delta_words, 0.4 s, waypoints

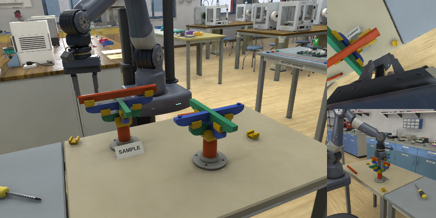R -264 250 781, 1 100 1, -99 1 -15, 48. Base. Camera 435, -2 38 93, 100 4 0

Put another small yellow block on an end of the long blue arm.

R left 73 down 135 near 2 cw 3 B500500500
